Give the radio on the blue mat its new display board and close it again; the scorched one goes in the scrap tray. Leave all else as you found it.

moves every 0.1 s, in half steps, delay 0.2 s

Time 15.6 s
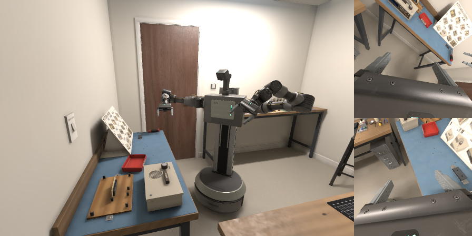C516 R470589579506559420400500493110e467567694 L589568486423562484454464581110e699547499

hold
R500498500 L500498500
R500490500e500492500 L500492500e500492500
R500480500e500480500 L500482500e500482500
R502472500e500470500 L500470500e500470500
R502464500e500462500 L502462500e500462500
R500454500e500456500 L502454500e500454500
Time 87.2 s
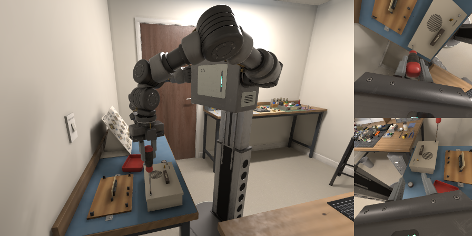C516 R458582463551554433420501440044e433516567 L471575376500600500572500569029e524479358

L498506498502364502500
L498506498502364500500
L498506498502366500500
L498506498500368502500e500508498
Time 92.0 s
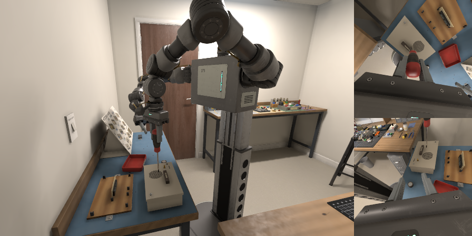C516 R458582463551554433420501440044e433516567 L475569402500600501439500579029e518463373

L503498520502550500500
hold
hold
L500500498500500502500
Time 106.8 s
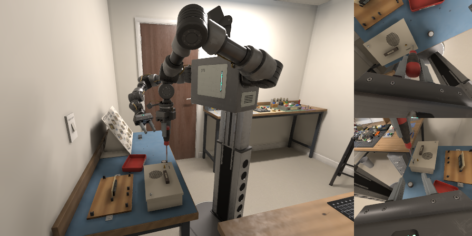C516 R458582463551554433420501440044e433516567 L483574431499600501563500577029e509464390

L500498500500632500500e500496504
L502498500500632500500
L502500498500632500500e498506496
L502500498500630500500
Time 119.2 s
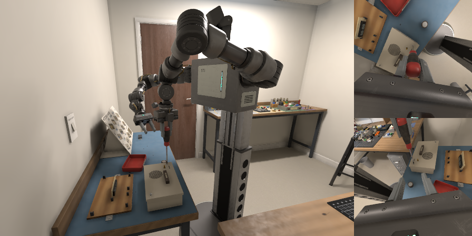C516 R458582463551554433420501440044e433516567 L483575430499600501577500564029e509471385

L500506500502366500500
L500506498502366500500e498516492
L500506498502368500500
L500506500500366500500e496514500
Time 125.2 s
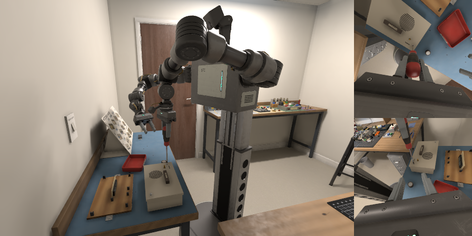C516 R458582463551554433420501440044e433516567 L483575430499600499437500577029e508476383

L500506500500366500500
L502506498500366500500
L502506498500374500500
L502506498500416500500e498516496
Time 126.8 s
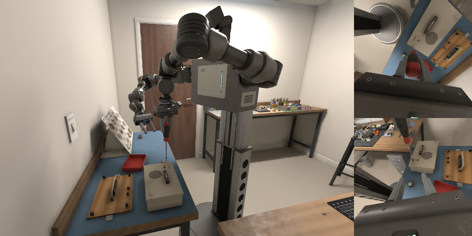C516 R458582463551554433420500440044e433516567 L482569431496600499413496451029e509473382

L462522540504596546500
L462522544502602550500
L464524546504602552500
L466522547504600552500
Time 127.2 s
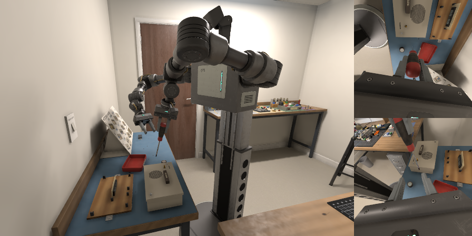C516 R457582463551554433420500440044e433516567 L476572438473596509404473500029e509477379

L468520543504594548500e531584431
L472518537502584542500e528576445
L479514531502570536500e526564457
L485512527503556528500e519550471
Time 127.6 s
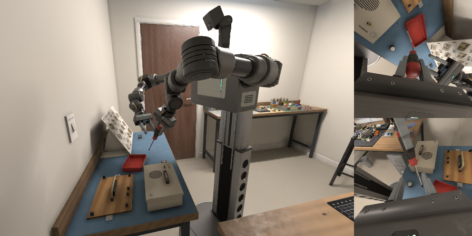C516 R458582463551554433420500440044e433516567 L469577447457582538442443558029e514495366

L491508520503538520500
L493502512501524512500
L498502504502512506500
hold
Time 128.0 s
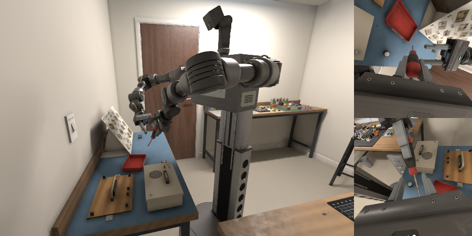C516 R457582463551554433420500440044e433516567 L466579451459575551470436571029e517502362

hold
hold
hold
R506506492
R513510485
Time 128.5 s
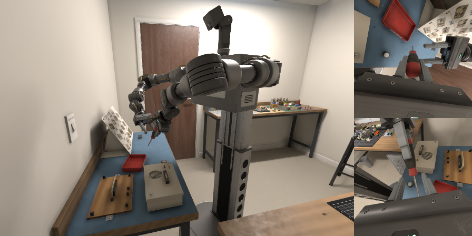C516 R458582463551554433420500440044e433516567 L466579451459575552472435571029e517503361

R517516477
R517518475
R517516477
R515514481
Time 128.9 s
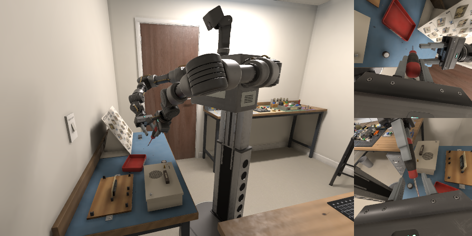C516 R460585459551554433420500440044e432518563 L466579451459575552472435571029e517503362

R511512484
R509508488
R504506492
R504504494
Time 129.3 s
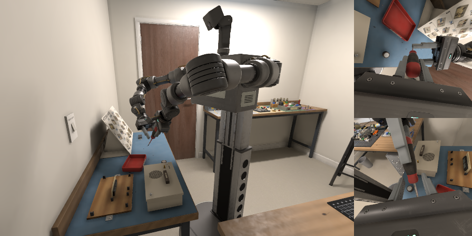C516 R463588456551554433420500440044e432520561 L466579451459575552472435571029e517503362

hold
hold
hold
R502500500500500500460
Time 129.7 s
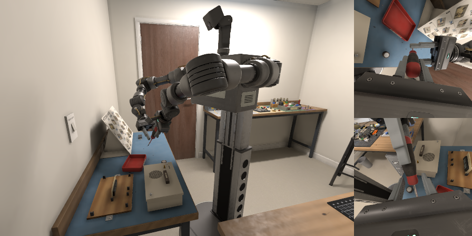C516 R463588455551554433420500440044e432521559 L466579451459575552472435571029e517503361

R502500500500500500460
R500500500500500500460
R500498500500500500465
hold
hold
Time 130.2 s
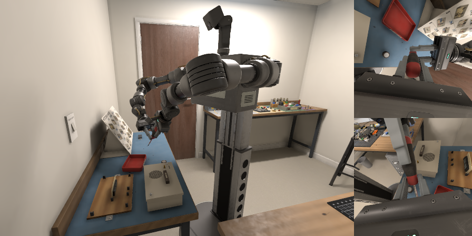C516 R463588455551554433420500440026e432521559 L466579451459575552472435571029e517503362

hold
R500500500
hold
hold
L502500500500500500523
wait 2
L500498500
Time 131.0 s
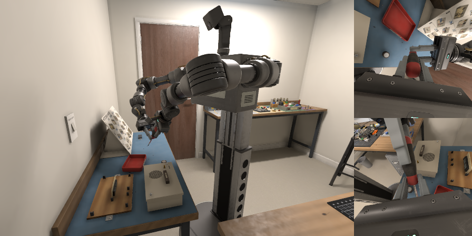C516 R463588455551554433420500440025e432521559 L466579451459575552472435571035e517503361

hold
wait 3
R496508506 L504492494
R491518518504502496500 L511484488
R486524539519514483500 L515476485
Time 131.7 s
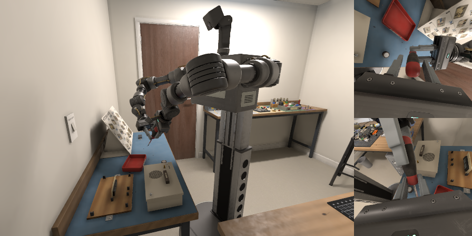C516 R463588455551554433420500440025e432521559 L466579451459575552472435571052e517503361

R483526561540530466500 L515474483
R480526583558544449500 L513474483
R482524595571554439500e512478543 L513478487
R482524599577560437500e512476541 L511482488
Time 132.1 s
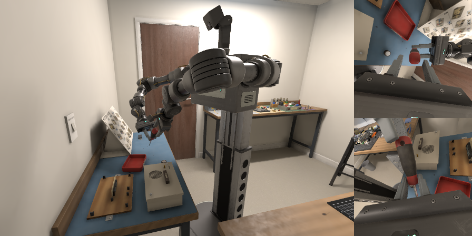C516 R461593462551557435416516448025e433521563 L468575449459575552472435571052e520500359

R482524597577562441500e512478537 L508488490
R484522587570558449500 L504492492
R487518577562550457500 L502494496
R489514564550542466500 L502496498
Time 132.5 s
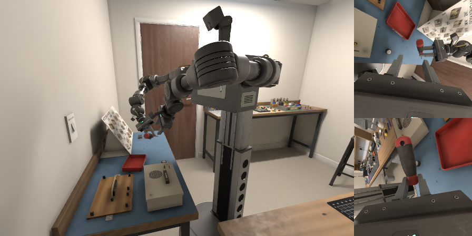C516 R456598483552566447426567510025e436517573 L471571446459575552472435571052e523496356

R489512556543538472500
R489514560549546472500
R485518573559556469500
R482522589570570467500
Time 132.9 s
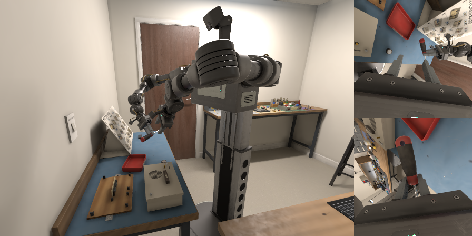C516 R454601495554571454449571549025e438516576 L471571446459575552472435571052e523496356

R480524597576578467500
R479524601577584469500
R477524601575586471500
R479524601575590475500
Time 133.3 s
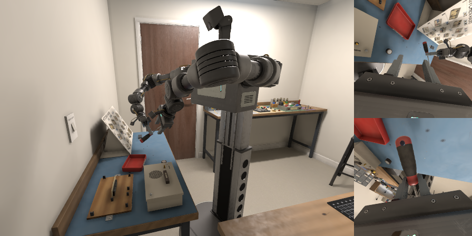C516 R450605514551579465502540592025e442514583 L471571446459575552472435571052e523496356

R479524601573592481500e517488527
R479522601571594485500
R478522597567592487500
R480520587558584491500
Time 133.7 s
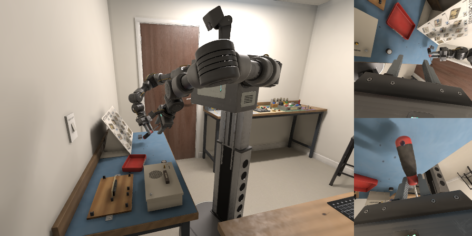C516 R446610534546586477560489579025e446512589 L471571446459575552472435571052e523496356

R483518577550576494500
R487512561540562498500
R490512554534556500500
R485514559536564504500
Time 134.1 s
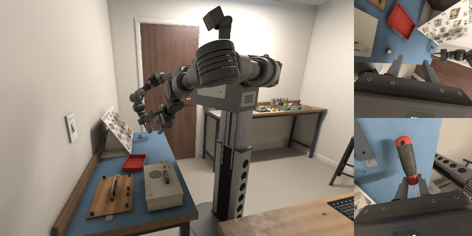C516 R442614550540590486590464526025e449512593 L471571446459575552472435571052e523496356

R483516573540578506500
R478520589544594508500
R478520595546602510500
R478522599546604512500
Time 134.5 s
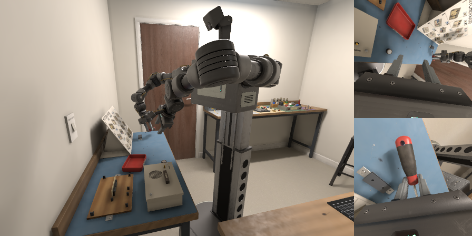C516 R439617563533594492590466473025e453511597 L471571446459575552472435571052e523496356

R478520591541600514500
R480520579533588514500
R485522563526572511500
R490530542516546509500
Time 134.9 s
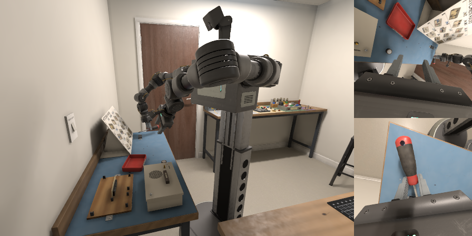C516 R434622582523597501551489415025e457511601 L471571446459575552472435571052e523496356

R495536522510524504500
R498532506
R500526500e487506485
Re492502492
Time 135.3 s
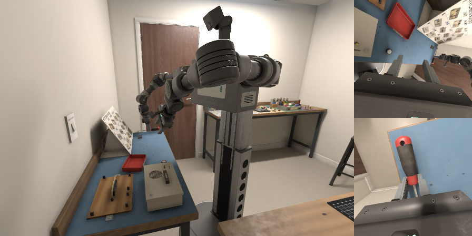C516 R433627589519598505526499403025e457512601 L471571446459575552472435571052e523496356

hold
hold
hold
hold
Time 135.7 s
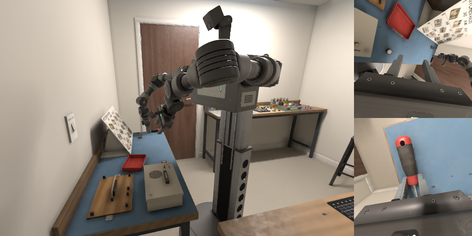C516 R432630589519598505525500403025e455514599 L471571446459575552472435571052e523496356

R500500500500500500515
hold
hold
hold
hold
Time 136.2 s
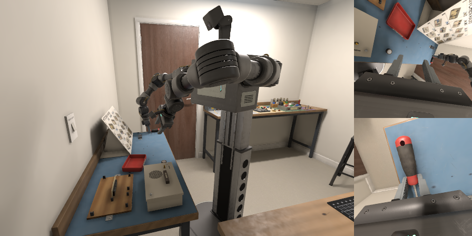C516 R432630589519598505525500403026e455514599 L471571446459575552472435571052e523496356

hold
hold
hold
R502484500 L501502488496500502500
R502468496498498500500 L499504472492500502500
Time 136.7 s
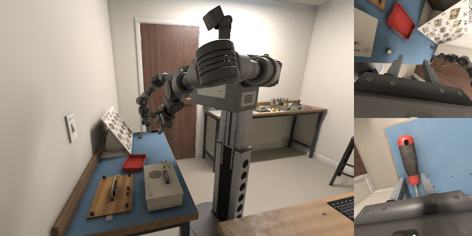C516 R432630589519598505525500403040e455514599 L471571446459575552472435571052e523496356

R507448476492482500500 L499506444484502503500
R516434453484462497500 L500508418478502507500e527468477
R528434421476438495500 L499510398472502509500
R537442400468420495500 L499512390470502509500
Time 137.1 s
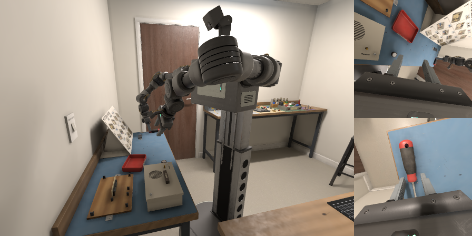C516 R433623587519598503532497405040e457511602 L470572438458578547474440576052e524494354

R541450386464410496500 L497512396470502507500
R541450386460408498500 L496512408474502507500
R541452386460408502500 L497508426478502505500
R539452388460410504500 L499506442482502505500
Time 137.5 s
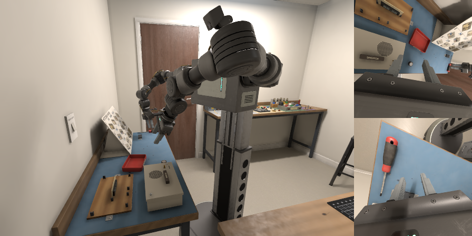C516 R441610564523597492580477445040e460506604 L470574416454583530479457588052e532488348

R537458396464418508500 L498502460488502503500
R532466407465428510500 L499504474492500502500
R527480423471442511500
R523490431473448511500
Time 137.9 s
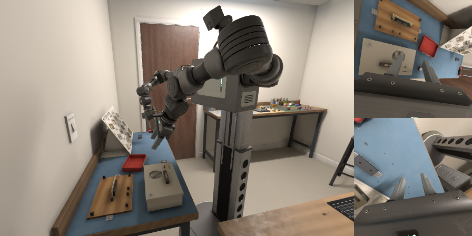C516 R448603546525595483597474498040e459506603 L470575407452585523481464591052e535487346

R526498421471444515500
R530500405469434523500e467512469
R537500388465424528500e460518458
R539498380463418532500e454522448 L500500498
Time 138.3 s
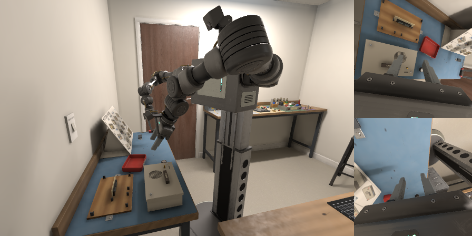C516 R453601531525594475591487539040e456508600 L470575407452585522480465592052e535487346

R542498376462416536500
R540496376464416540500
R540498378466416545500
R539498384468420547500
